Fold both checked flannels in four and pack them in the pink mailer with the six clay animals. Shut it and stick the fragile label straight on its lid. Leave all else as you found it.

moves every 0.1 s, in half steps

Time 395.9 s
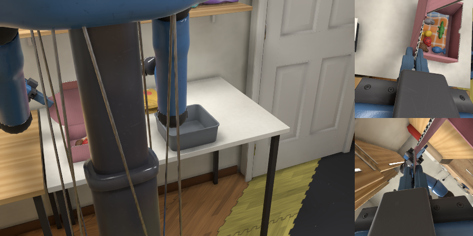C528 R429630580403524500521582447009e496631504 L373651568566571525536500407007e375622487

R502514497530502513500
R502514497527500509500
R501512498521500508500
R500512500515500506500
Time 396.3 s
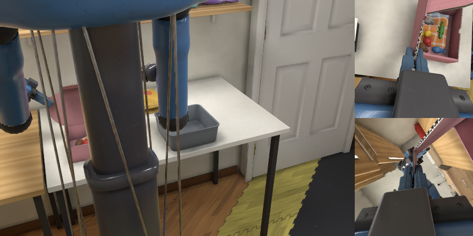C528 R429632579401516504514592463009e496632498 L373651568566571525536500407007e375622487

R499508502508500502500
R499506502
hold
hold
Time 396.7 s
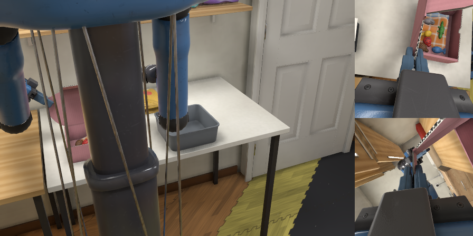C528 R429632579401516504513593465009e496632498 L373651568566571525536500407007e375622487

R499508502506500501500
R500512500516500505500
R500516500523500509500
R500520500529500510500
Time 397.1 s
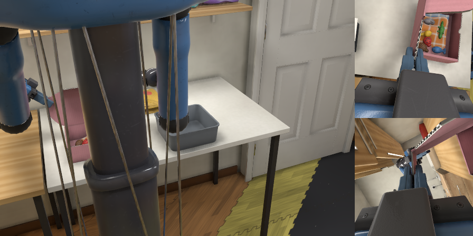C528 R429634579401510506508597478009e497632496 L373651568566571525536500407007e375622487

R500518500531500511500
R500516500532500512500
R499516502532500512500
R499516502532500512500
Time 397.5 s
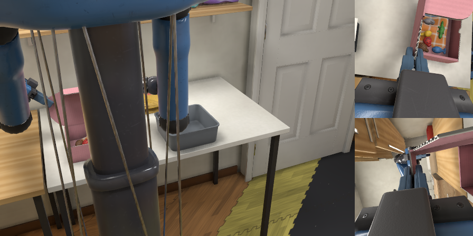C528 R430637579400499507499600503009e497632495 L373651568566571525536500407007e375622487

R499516502532500512500
R498516503532500512500
R498516503532500512500
R498514503532500512500
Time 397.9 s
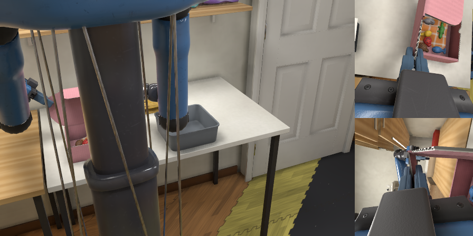C528 R429640579401488506490596528009e497632498 L373651568566571525536500407007e375622487

R497514505532500512500
R496514507531500511500
R497514505529500510500
R497512505526500511500
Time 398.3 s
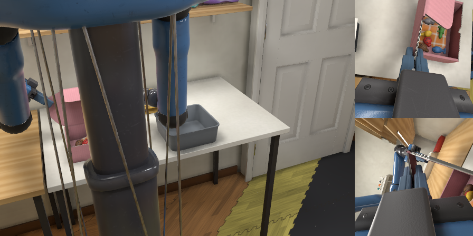C528 R429642580402478502482585549009e496631503 L373651568566571525536500407007e375622487

R497510505521500508500
R498508503516500505500
hold
R497504501
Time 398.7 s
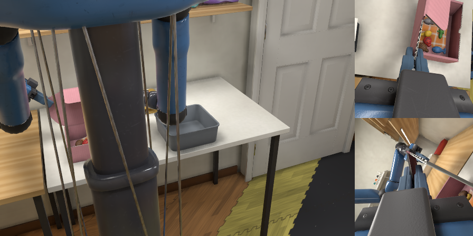C528 R429643581403474500479579557009e495630507 L373651568566571525536500407007e375622487

hold
hold
R498502499490500497503
R499498497481498493512
R500494496472498488500
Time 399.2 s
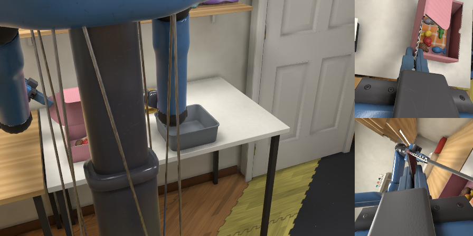C528 R429643580403478501481585550009e495631505 L373651569566571525536500407007e375622487

R500492496466500487523
R504490498464500486500
R510488499464500486527
R513490501469500489500
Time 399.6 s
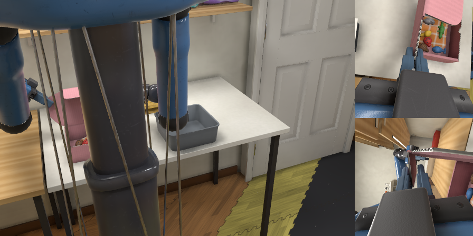C528 R430640580401489506491596526023e496632499 L373651568566571525536500407007e375622487

R512492503475500492522
R510494503481500493500
R508494502486500496500
R506496501492500498500
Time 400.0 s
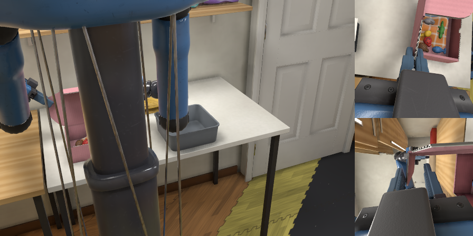C528 R432639580400494507495599513038e497632497 L373651569566571525536500407007e375622487

hold
R500500500
hold
R500500500498500499508
R506494501487500495500
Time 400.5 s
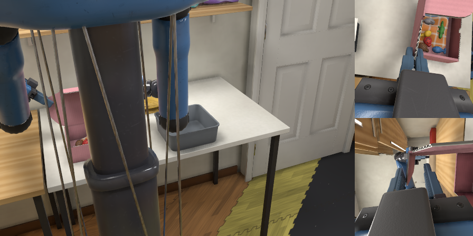C528 R433639580400495507496599510038e497632497 L373651569566571525536500407007e375622487

R514488504476500490512
R520484505469500489500
R524486507468500488505
R526488511468500488500
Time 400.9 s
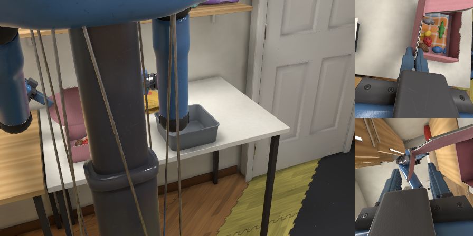C528 R437636582400506507505599487052e497632497 L373651569566571525536500407007e375622487

R525488512469500489500
R514492508482500494500
hold
R500500500
hold
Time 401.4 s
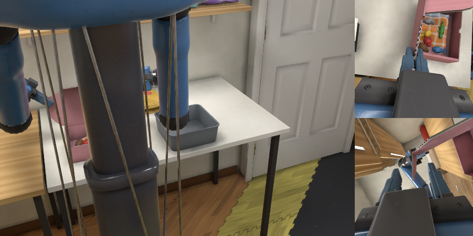C528 R440634583401510506508597476052e497631500 L373651569566571525536500407007e375622487

R501500498501498498500
R504500500508496498500
R508502502517494498497
R513504501526490499500
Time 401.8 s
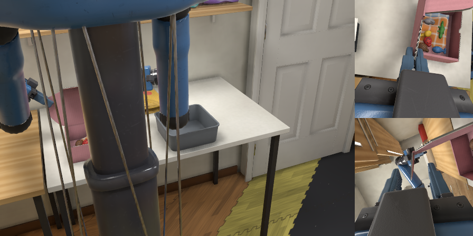C528 R441635583401511503510598485052e498631501 L373651569566571525536500407007e375622487

R517506503531486499500
R519506504533486499500
R517508503534486497496
R514508504534486497500
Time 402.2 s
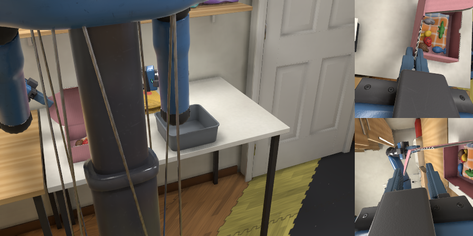C528 R445636584401512496512599512045e498631506 L373651569566571525536500407007e375622487

R514508504534486497500
R516508505534486497500
R513508505534486497496
R513508505533486499500
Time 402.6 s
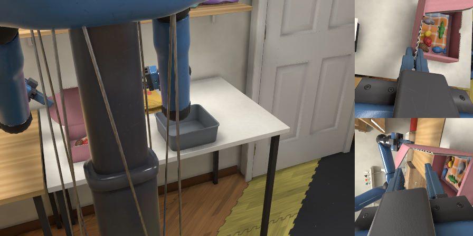C528 R448638585402516489511591539041e499629511 L373651569566571525536500407007e375622487

R513508505533486499500
R513508505534486497500
R511510504535486495497
R513510505534486494500
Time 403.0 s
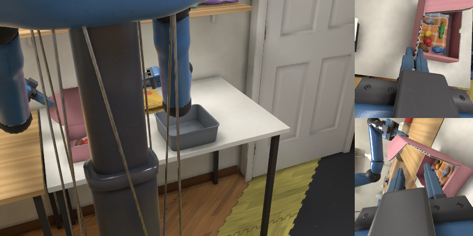C528 R451641586404522483507578563038e500628516 L373651569566571525536500407007e375622487

R513510505534486494500
R512512507533486491500
R512512507533486491496
R511512509534486494500
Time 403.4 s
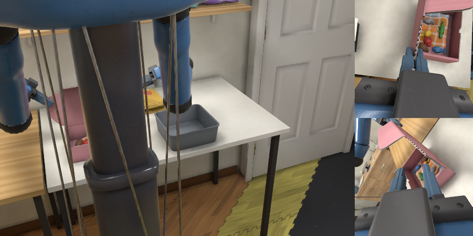C528 R454643588407532480503559581034e500627520 L373651569566571525536500407007e375622487

R511512509534484494500
R511512509533486491500
R508512510533486491497
R506512510535486492500
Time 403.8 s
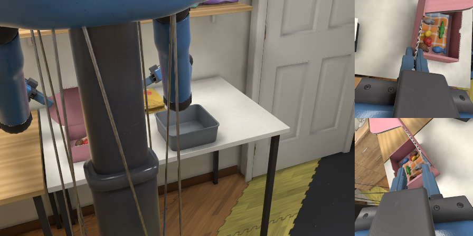C528 R456646590412542479495536593031e500626523 L373651569566571525536500407007e375622487

R506510510535486492500
R503510511531484490500
R500510512529482489497
R498510515526480487500
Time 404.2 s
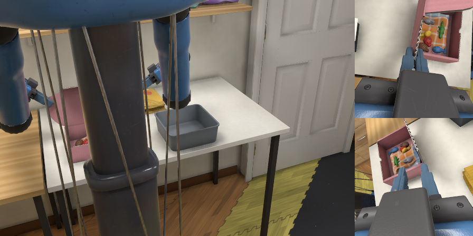C528 R456648593418553479484513598028e500625525 L373651569566571525536500407007e375622487

R495508516525478485500
R493506517522480485500
R493506517518482485500
R494504515514486487500
